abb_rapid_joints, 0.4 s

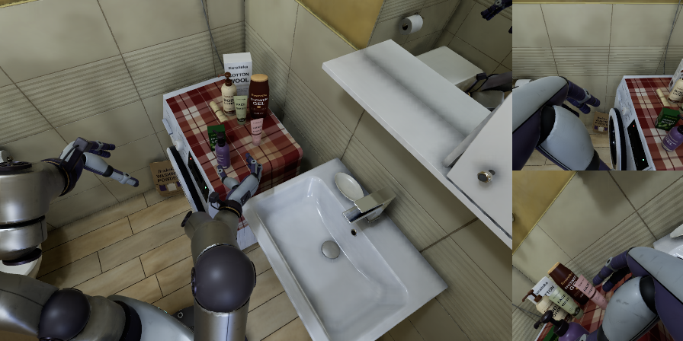R joints -40 46 115 32 -60 51, 577 96 151, 59 78 -21, 80 -60 3, 78, tips 16 4 137, 27 99 138, 6 98 138, -16 99 134. L joints -56 -16 126 -55 91 146, 332 238 341, 51 -21 -83, -27 -96 8, 106, tips 17 12 136, 28 -115 137, 5 -116 138, -18 -116 134. Camera 185 -204 863, 48 27 -84, 51 -86 1
T_ROB_R: MoveAbsJ [-39.8,45.5,114.9,32.1,-59.7,50.7], vmax, fine, tool0;
T_ROB_R: g_MoveTo 77.7;
T_ROB_R: Set_thumb [16.5,4.3,137.3];
T_ROB_R: Set_index [26.8,98.5,138.1];
T_ROB_R: Set_middle [5.5,98.4,137.9];
T_ROB_R: Set_ring [-16.1,99.0,134.0];
T_ROB_L: MoveAbsJ [-56.4,-15.9,126.0,-55.4,90.6,146.3], vmax, fine, tool0;
T_ROB_L: g_MoveTo 105.6;
T_ROB_L: Set_thumb [16.5,12.1,135.8];
T_ROB_L: Set_index [28.4,-114.9,137.3];
T_ROB_L: Set_middle [5.5,-115.6,137.8];
T_ROB_L: Set_ring [-17.6,-116.1,133.8];

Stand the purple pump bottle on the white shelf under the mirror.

T_ROB_R: MoveAbsJ [-38.2,57.3,107.1,25.8,-64.8,59.7], vmax, fine, tool0;
T_ROB_R: g_MoveTo 77.8;
T_ROB_R: Set_thumb [16.7,4.5,137.4];
T_ROB_R: Set_index [26.6,98.0,138.5];
T_ROB_R: Set_middle [5.5,98.7,138.0];
T_ROB_R: Set_ring [-16.2,98.7,134.0];
T_ROB_L: MoveAbsJ [-56.3,-15.9,126.0,-55.4,90.4,146.2], vmax, fine, tool0;
